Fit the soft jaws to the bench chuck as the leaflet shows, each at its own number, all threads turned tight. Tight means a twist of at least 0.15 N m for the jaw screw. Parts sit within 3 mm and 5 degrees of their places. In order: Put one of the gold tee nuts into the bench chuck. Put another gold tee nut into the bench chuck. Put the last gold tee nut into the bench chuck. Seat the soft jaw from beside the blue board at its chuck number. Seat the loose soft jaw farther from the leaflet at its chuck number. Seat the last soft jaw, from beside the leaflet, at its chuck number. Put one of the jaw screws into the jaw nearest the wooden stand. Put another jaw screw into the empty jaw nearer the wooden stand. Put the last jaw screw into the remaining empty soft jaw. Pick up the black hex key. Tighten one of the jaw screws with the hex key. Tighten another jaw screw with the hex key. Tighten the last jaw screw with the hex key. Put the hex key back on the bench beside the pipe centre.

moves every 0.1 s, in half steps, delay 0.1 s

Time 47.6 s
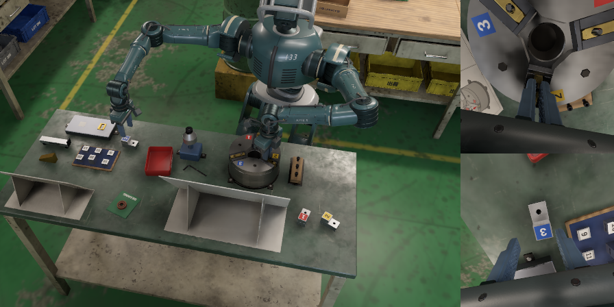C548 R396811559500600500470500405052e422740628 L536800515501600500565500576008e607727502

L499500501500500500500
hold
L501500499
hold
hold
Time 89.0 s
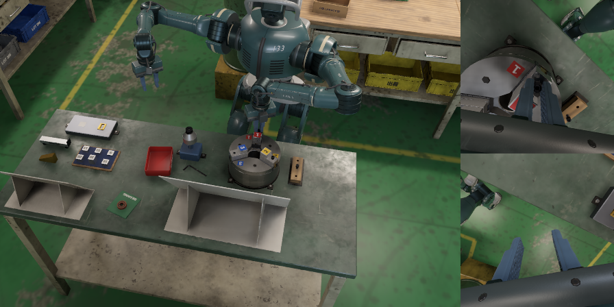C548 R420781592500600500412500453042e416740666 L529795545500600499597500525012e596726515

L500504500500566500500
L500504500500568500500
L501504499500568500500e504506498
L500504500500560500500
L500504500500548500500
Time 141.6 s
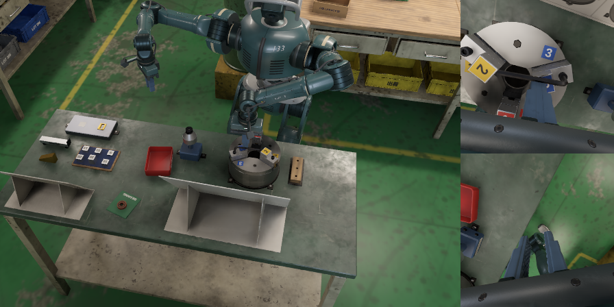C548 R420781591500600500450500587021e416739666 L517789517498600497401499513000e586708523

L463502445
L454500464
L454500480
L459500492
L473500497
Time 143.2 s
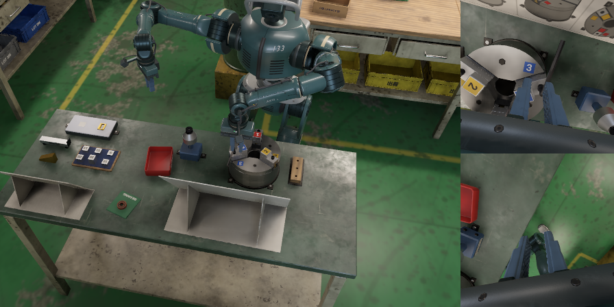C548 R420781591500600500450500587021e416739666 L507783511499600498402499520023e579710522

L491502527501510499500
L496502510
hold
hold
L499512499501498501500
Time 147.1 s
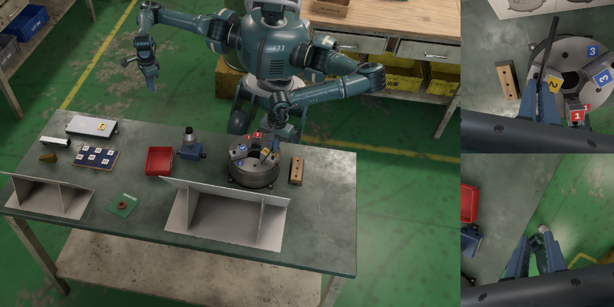C548 R420781591500600500450500587021e416739666 L541782509498600497415500552006e613711524

L502524507478500515500
L500524503484500512500
L499518501490498508500
L501512501499496504500
L503506500500502500500
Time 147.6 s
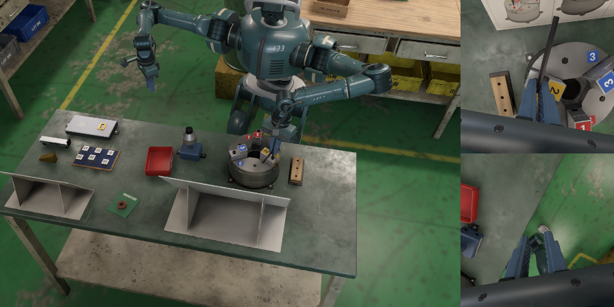C548 R420781591500600500450500587021e416739666 L541787510488598482414499552005e619713525

L503502500500510497500
L500502503503506497500
L496502504510496495500
L497502500517488491500e473492494
L500504494522488488500
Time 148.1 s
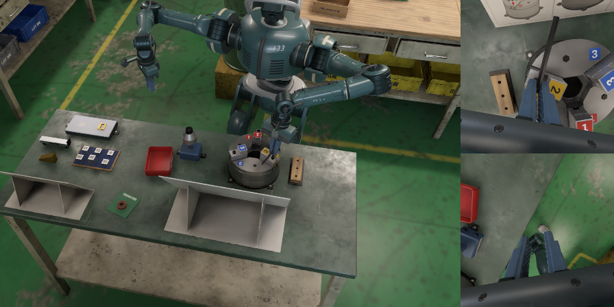C548 R420781591500600500450500587021e416739666 L541788510491599487415499552005e618714524

L498504496518504489500
L497502497510518492500
L497502500503510497500
L500504500500496500500
L500504500
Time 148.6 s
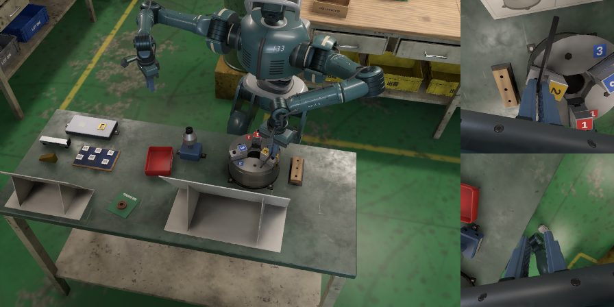C548 R420781591500600500450500587021e416739666 L541789509498600497416500555005e613714522

hold
hold
hold
L500500500500500500513
hold
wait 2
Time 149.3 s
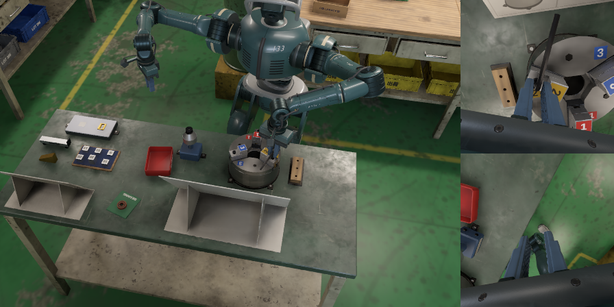C548 R420781591500600500450500587021e416739666 L541789509498600497415499553017e613714522

L500492500
L500478500
L508470491
L520474475
L531486463500500500482
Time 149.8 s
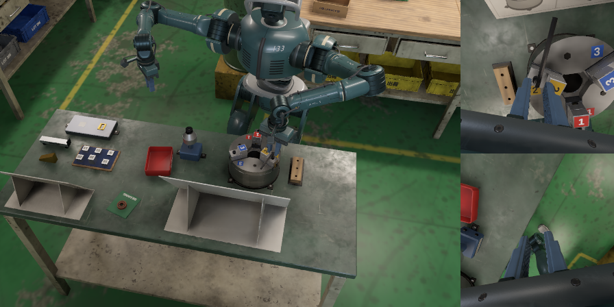C548 R420781591500600500450500587021e416739666 L541786509497600497415499553018e614713523

L531502460
L518516465e504508498
L496524478
L477522487
L464516492
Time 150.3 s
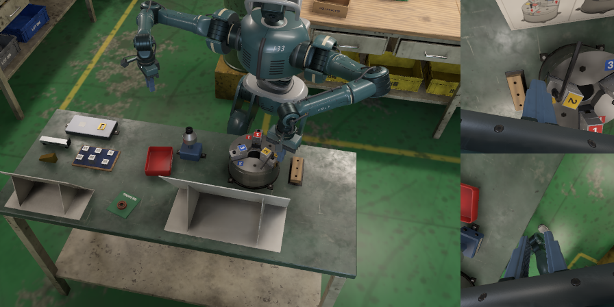C548 R420781591500600500450500587021e416739666 L546786500497600497415499553000e617715523

L457508499
L454502509
L452500524500494500500
L452500540500486500500e456484498
L465500563501482501500e472478504
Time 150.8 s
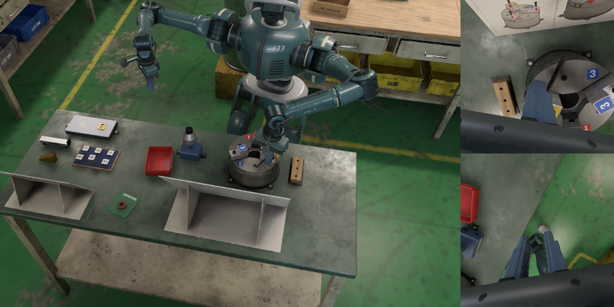C548 R420781591500600500450500587021e416739666 L535789501498600497414500552000e607715520

L491498581501482501500e496476510
L527500581500482500500e525480514
L561500564500482500500e556486519
L581500530500482500500e580504519
L586500492500482500500e594532515
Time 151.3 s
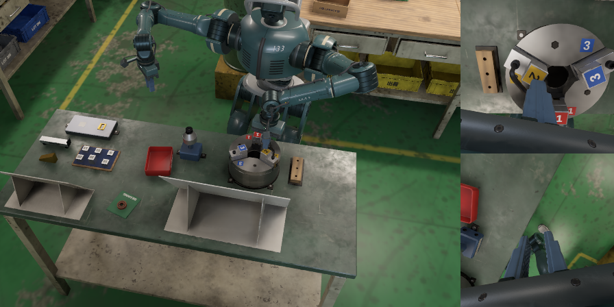C548 R420781591500600500450500587021e416739666 L537789519498600497407499537000e609710523

L573500455501482499500e578540512
L546502426501482499500
L507502415501482499500
L468502419500482500500
L436500442500482500500
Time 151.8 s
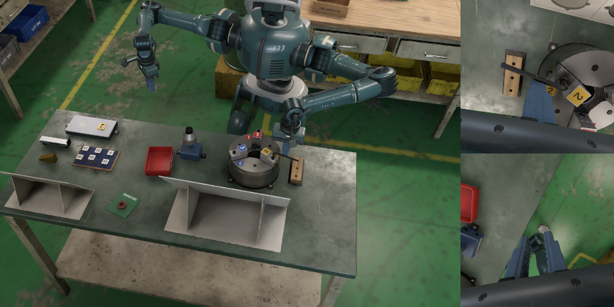C548 R420781591500600500450500587021e416739666 L552789507498600498402499521000e623717525

L415502477500482500500e413486477
L414500517499482499500e416480486
L430500553499482499500e436480496
L463500577499482501500e469480504
L500500586499482501500e503478511
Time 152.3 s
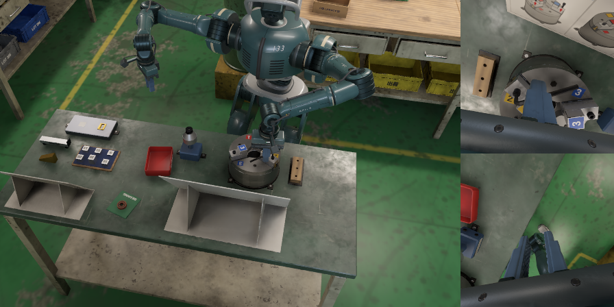C548 R420781591500600500450500587021e416739666 L533789505500600497400500504000e603714520

L539498576500484500500e538480515
L570500553500482500500
L586500516501482501500
L584500476501482501500e591536515
L564500442501482499500e568540508
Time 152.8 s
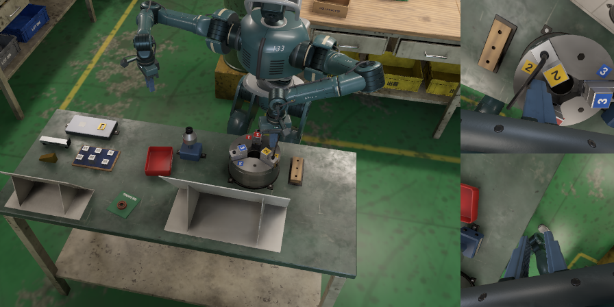C548 R420781591500600500450500587021e416739666 L543789520499600496401499488000e615711525

L533502419501482499500
L492502414500482497500
L454502426499482499500
L427500455500482500500
L412500493500482500500e413486480
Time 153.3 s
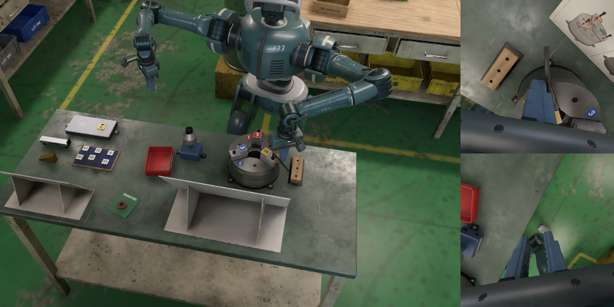C548 R420781591500600500450500587021e416739666 L548789502500600497404499471000e618717523

L418500531500482500500e423480490
L439500564499482501500e448480498
L477500582499482501500e483480506
L517500586500482500500e515478513
L553500570500482500500
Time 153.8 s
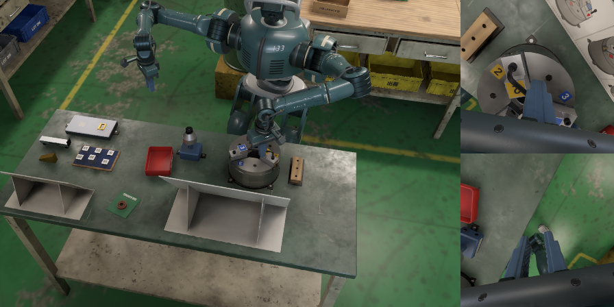C548 R420781591500600500450500587021e416739666 L531789511501600497411499455000e602712521

L578500539500482500500
L586500500500482500500
L579500461500482500500e587536514
L552500431500482500500e555538504
L517502416501482499500
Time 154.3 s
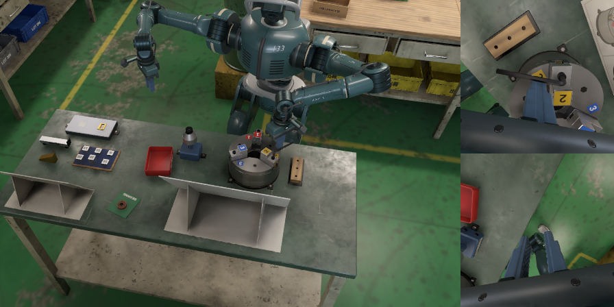C548 R420781591500600500450500587021e416739666 L549789517500600497419498441000e620714525

L478502418501482499500
L442502436501482499500
L419500467499482499500
L413500507497484500500e414486484
L426500546499484501500e435482495
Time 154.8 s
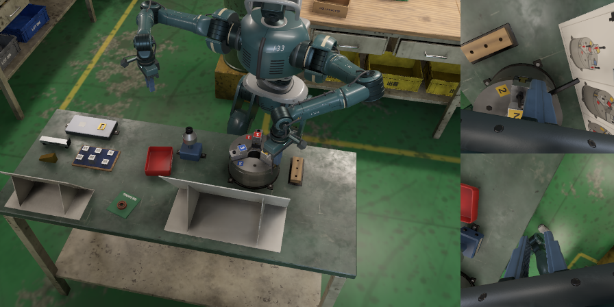C548 R420781591500600500450500587021e416739666 L542790500502600498430500428000e610716521

L453498576500486500500e460480502
L493498585500490500500e496480507
L532500581e532482513
L564500558e563492517
L585500526e587504520
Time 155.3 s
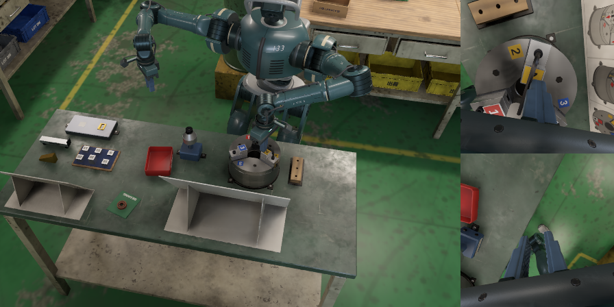C548 R420781591500600500450500587021e416739666 L534790517502600497438499421000e604711521

L583500489e587514520
L566500457e569520517
L541500443e540524507
L518500441e517526496
L500502446e497522489
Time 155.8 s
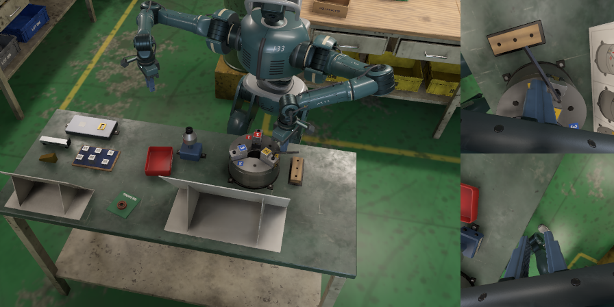C548 R420781591500600500450500587021e416739666 L552790513502600498438499421000e622715525

L489502452
L487500467
hold
hold
hold
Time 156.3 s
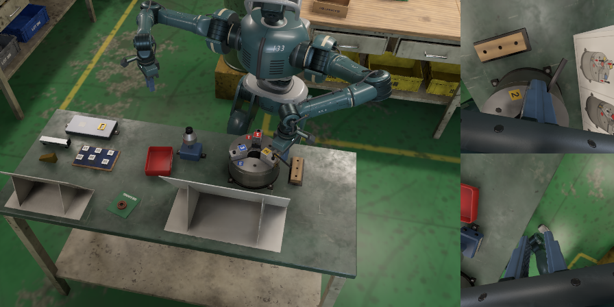C548 R420781591500600500450500587021e416739666 L551790505503600499438501422000e620718523

L503494503
L509488511
L509476517
L502466518499500501526
L482472516501508501500
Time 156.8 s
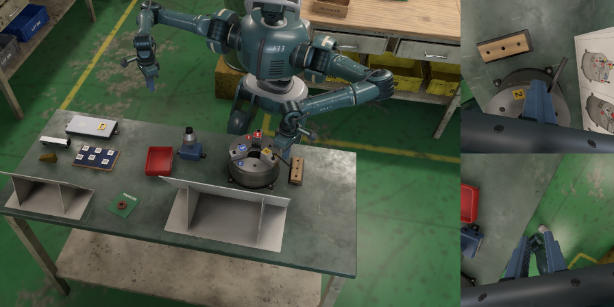C548 R420781591500600500450500587021e416739666 L552788506502600498438500422000e622718524

L462486512503516503500
L452496508503520503500
L455500508503518503500
L473502506501512501500
L490502502
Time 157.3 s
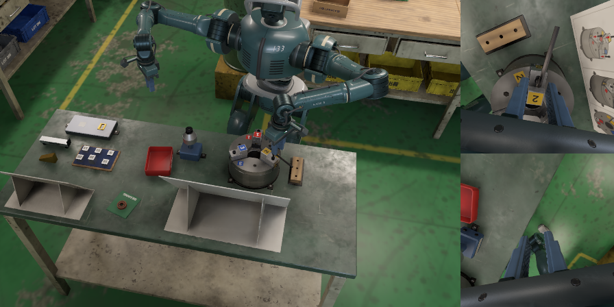C548 R420781591500600500450500587021e416739666 L544784509500600500429500430026e616716523

hold
L500500500
hold
hold
L500508500500502500500
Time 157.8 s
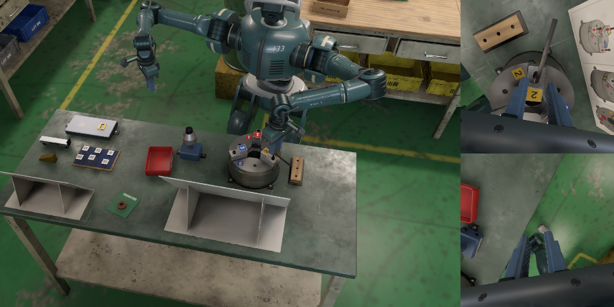C548 R420781591500600500450500587021e416739666 L542784510500600500427500432026e615716522

L501520499500506500500e497502497
L503528500501506499500
L500530500501504501500
L500522500
L500510500500500500500
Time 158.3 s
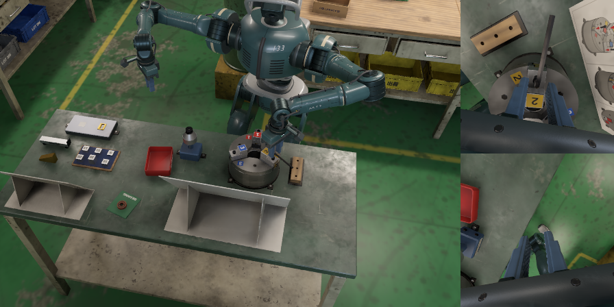C548 R420781591500600500450500587021e416739666 L543789509500600500425500434026e614717521

hold
L500498500500500500474
hold
L500500500
hold
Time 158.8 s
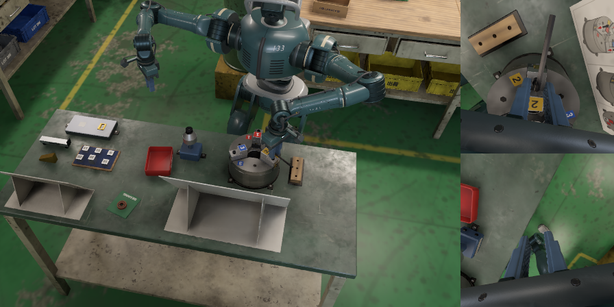C548 R420781591500600500450500587021e416739666 L543790509500600500425500434015e614718521

hold
hold
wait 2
R513498485490492493509 L499490501
R532494467481484488500 L500476500
R561488442477478484500 L500458500
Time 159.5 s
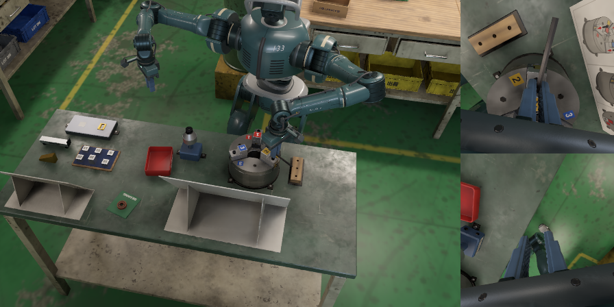C548 R421781590502600497448503586024e416739666 L543790509500600500425500434006e615718521

R585482418476478481500e491462457 L497452503497506503500
R597480402479480481500e490448434 L479458508488532519500
R600478399481482483500e492446423 L457462520478562536500e540504515
R603478402482482484500e497450414 L424474545478580551500e534518507
R603478402484484485500e503454408 L400490568483588557500e518534495
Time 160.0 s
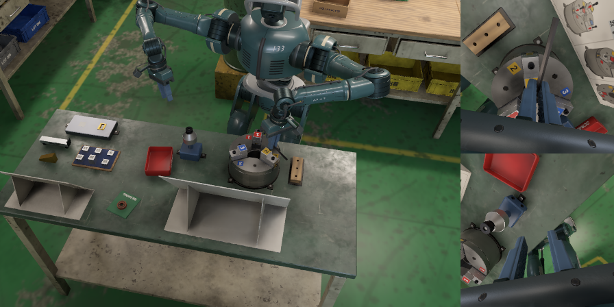C548 R442777569519596480436528572030e414730653 L538779512486599494413484454006e620716524

R601480400485484484500e508462402 L393506579493590561500e506556484
R604478400485484481500e514470399 L402510578503588562500e499572480
R603478402485484481500e521478400 L431508559511576553500
R603478402485484481500 L461502534513558542500
R603476402483482480500 L484500515508532524500
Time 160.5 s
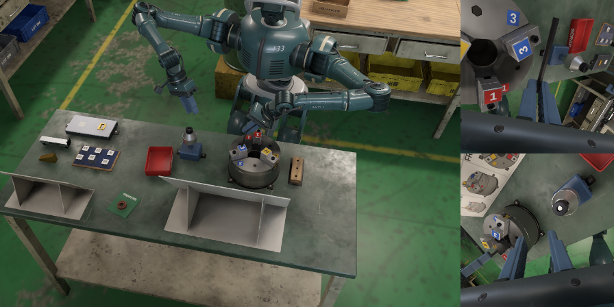C548 R469771543537589472432546557030e417720627 L514779530440578519426437523006e621730520

R600476407483480477500 L496500504503512508500
R581478425482478473500
R561484445483478471500 L500502500500500500500
R542500465488486481500
R529516480
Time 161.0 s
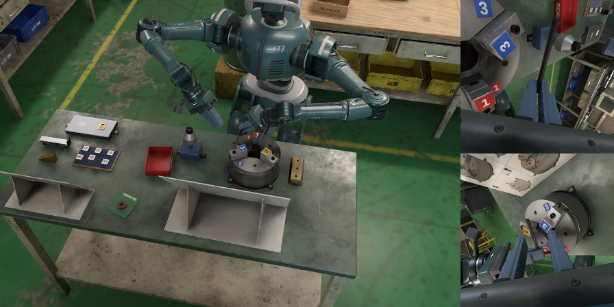C548 R493766522560573469436568536030e423725605 L512779532436570531437429531006e621736519

R521520489
R514518494500500500500
R508512497
hold
R500500500
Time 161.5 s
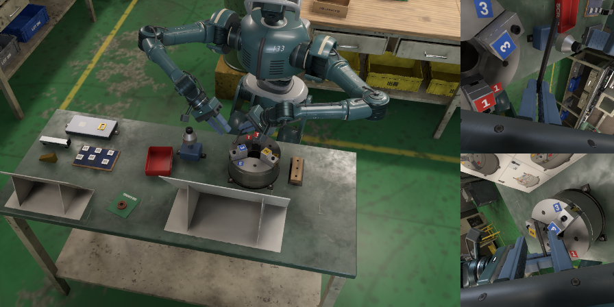C548 R498770518563571469438571533030e425728601 L512779531436571531437429531006e621736519

hold
R500500500
R510510501500498500500
R524520500499496501500
R532530497497496503500
R534532496496496502500
R527526494
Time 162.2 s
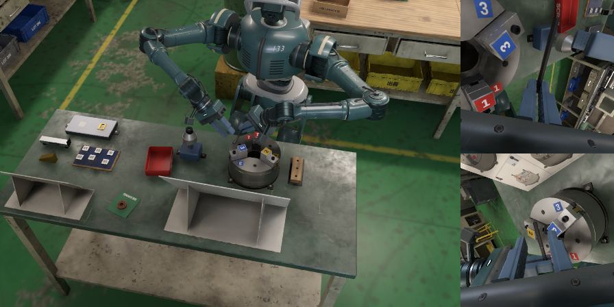C548 R502774518563571470436570531030e426729598 L512779531436571531437429531006e621736519

R518518492
R508510494
hold
hold
R500500500500500500469
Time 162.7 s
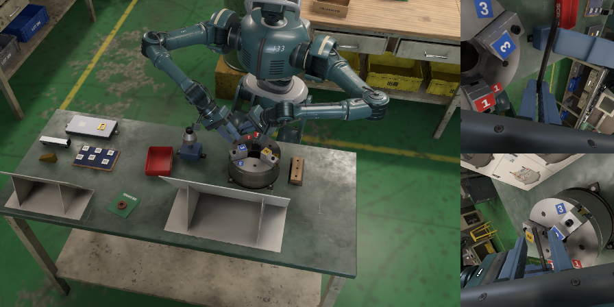C548 R507778517564571470436571530030e428731595 L512779531436571531437429531006e621736519

R500500500
hold
hold
hold
hold
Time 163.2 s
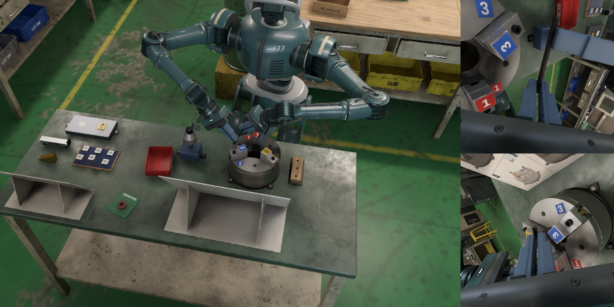C548 R507778517564571469436571530000e428731595 L512779531436571531437429531006e621736519

hold
hold
R500500500500500500530
hold
hold
R503500500
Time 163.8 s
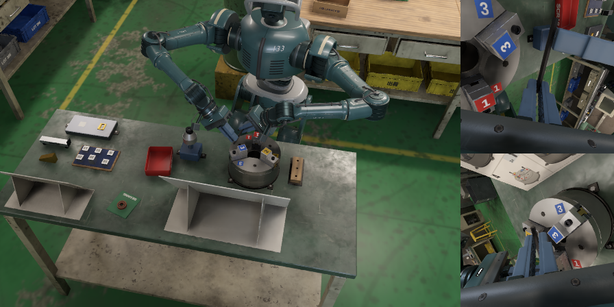C548 R506778517564571470436571530012e428731595 L512779531436570531437429531006e621736519

L500500500
hold
R494494503
R486484506
R475474507
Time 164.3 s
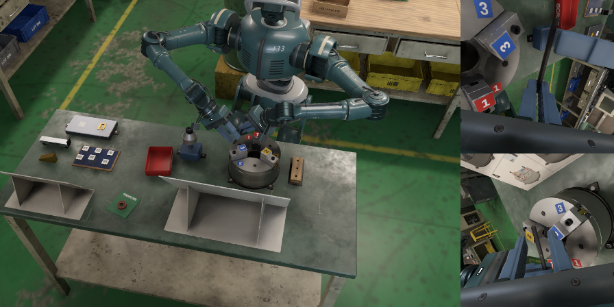C548 R506777517564571469436571530030e428731596 L512779531436570531437429531006e621736519

R468470506
R468472503
R475476501
R483484501
hold
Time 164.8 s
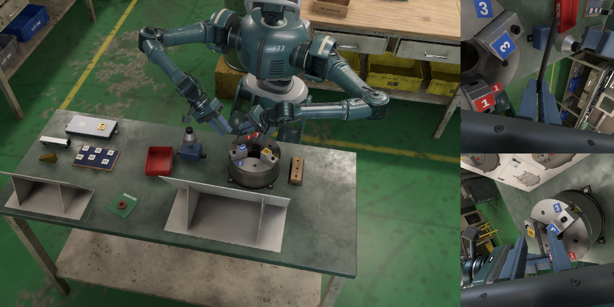C548 R499771518564571469436571530030e425729600 L512779531436571531437429531006e621736519

hold
hold
R511510499e504494496
R523518502
R531526501
R532530497
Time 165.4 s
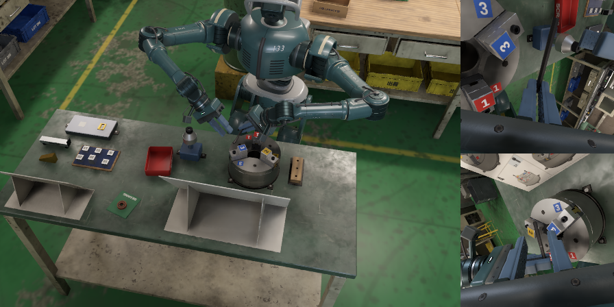C548 R500772519564571469436571530030e426728600 L512779531436571531437429531006e621736519

R527528494
R520520493
R510510495
hold
hold
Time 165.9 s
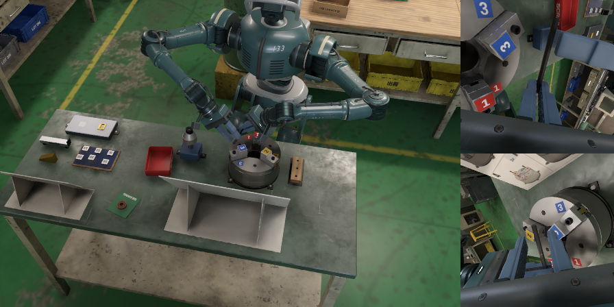C548 R507778518564571470436570530030e428730596 L512779531436571531437429531006e621736519

R500500500499500501470
hold
hold
hold
hold
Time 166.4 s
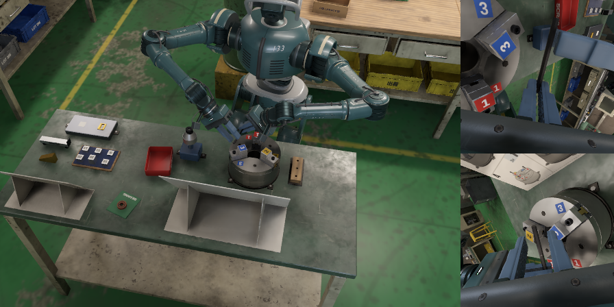C548 R507778517563571469435570529029e428729596 L512779531436571531437429531006e621736519

hold
hold
hold
hold
hold
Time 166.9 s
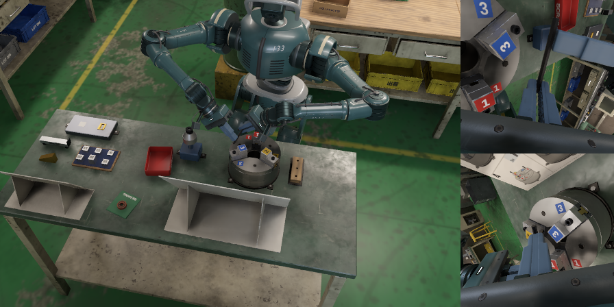C548 R507778518563571469435570529000e428729596 L512779531436571531437429531006e621736519

R499500501500500500530
hold
R500500500
hold
hold
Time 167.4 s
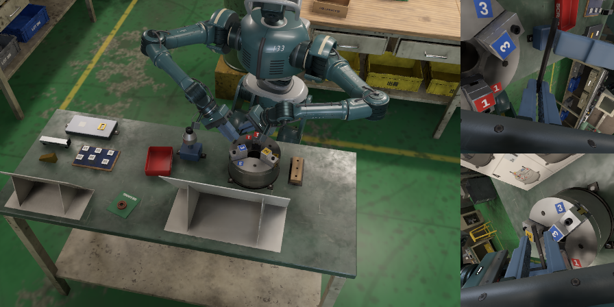C548 R506778518563571469435570529024e428729596 L512779531436571531437429531006e621736519

hold
R494494503
R486484506
R478476507
R469472504
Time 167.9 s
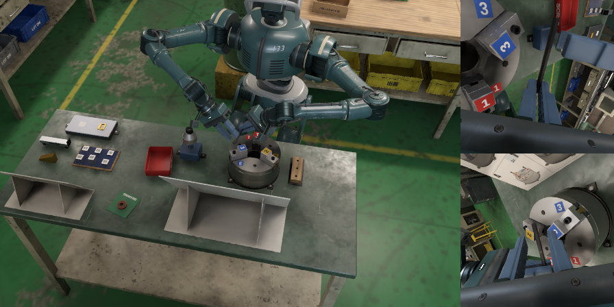C548 R505776518563571469435570529030e427729597 L512779531436571531437429531006e621736519

R467474500
R473478500
R484486499
R493492499
hold
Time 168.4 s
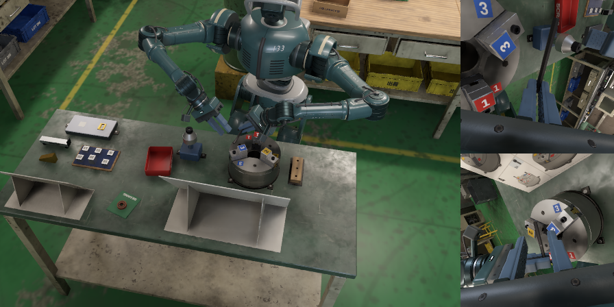C548 R498770519563571469435570529030e425728601 L512779531436571531437429531006e621736519

hold
R500502500
hold
hold
R501502499
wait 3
R510508501
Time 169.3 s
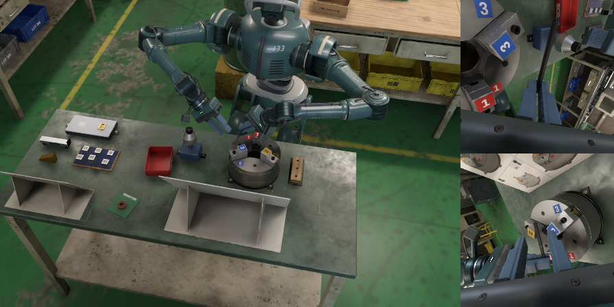C548 R498770518563571469435570529030e425728600 L512779531436571531437429531006e621736519

R521518500
R528526499
R529528494
R525524493501500499500
R518518495
